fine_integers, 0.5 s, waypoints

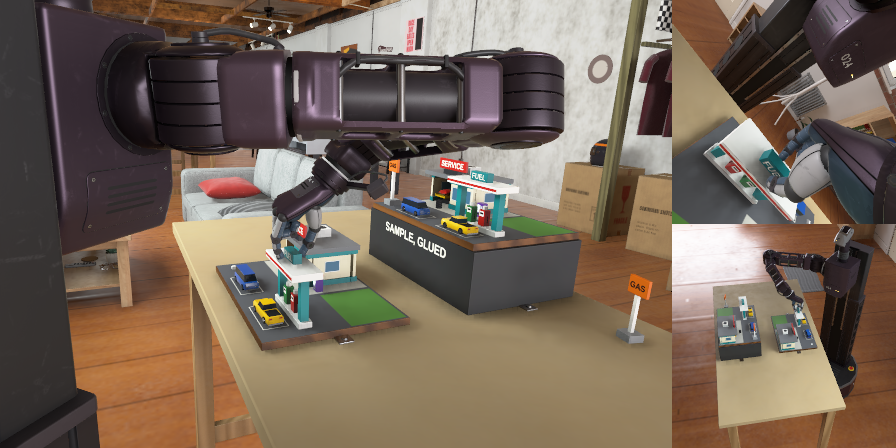R 300 -140 962, 14 19 -97, -74 67 2, 12, tips 13 22 104, 13 57 105, 6 36 57, -9 34 50, -18 34 46. Base. Camera -328 -465 1187, 90 36 -25, 38 -92 3
30005,-13961,96230,-11807,26780,1723,1232,1281,2157,10403,1308,5727,10536,554,3571,5712,-876,3445,5030,-1836,3351,4564,0,0,0

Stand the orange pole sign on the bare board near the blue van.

30307,-14838,99289,-11688,26825,1727,1243,1290,2176,10403,1309,5750,10536,554,3671,6212,-875,3412,5415,-1758,3316,4829,3,3,0
